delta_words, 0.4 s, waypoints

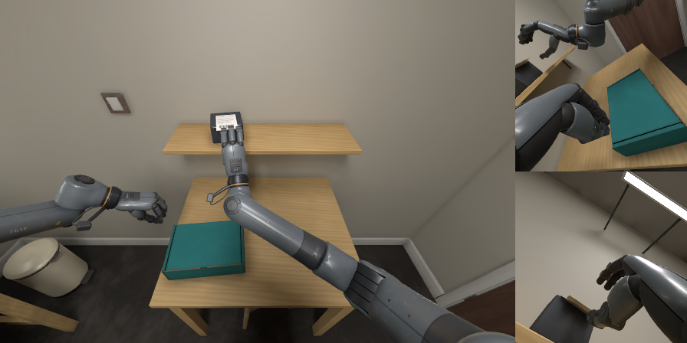R -94 345 536, -15 3 99, 0 -100 3, 49, tips 17 14 123, 27 80 124, 6 79 124, -16 80 121. L -329 546 370, 16 99 6, -93 17 -32, 0, tips 17 -39 124, 24 -52 125, 6 -53 125, -13 -52 121. Base. Head 0 42. Camera 1521, 0 67 74, 100 0 0

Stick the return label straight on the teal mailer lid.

R left 1 away 8 tipaway 0 close 2t500503500i500498500m500499500r500498500 L right 0t502479491i499512495m500506497r500500500 E499500
